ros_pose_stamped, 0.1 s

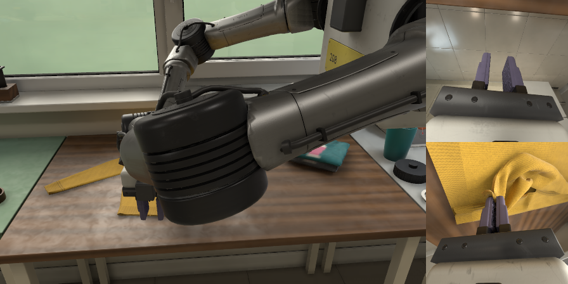R 458 -151 63, -3 -31 -95, 16 -94 30, 4. L 477 71 143, 0 0 -100, -99 11 0, 24. Base. Camera 398 636 584, -7 -89 -46, -100 8 -1
right_pose: {position: {x: 0.4583, y: -0.1511, z: 0.0625}, orientation: {x: 0.984, y: 0.078, z: -0.026, w: 0.155}}
right_gripper: {position: 0.0035}
left_pose: {position: {x: 0.4768, y: 0.0710, z: 0.1430}, orientation: {x: 0.667, y: -0.745, z: -0.001, w: 0.001}}
left_gripper: {position: 0.0235}
base: {forward: 0.0000, left: 0.0000, turn_left: 0.000}

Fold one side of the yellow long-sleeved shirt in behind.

right_pose: {position: {x: 0.4454, y: -0.1424, z: 0.0541}, orientation: {x: 0.983, y: 0.021, z: -0.022, w: 0.179}}
right_gripper: {position: 0.0000}
left_pose: {position: {x: 0.4769, y: 0.0709, z: 0.1430}, orientation: {x: 0.667, y: -0.745, z: 0.000, w: 0.002}}
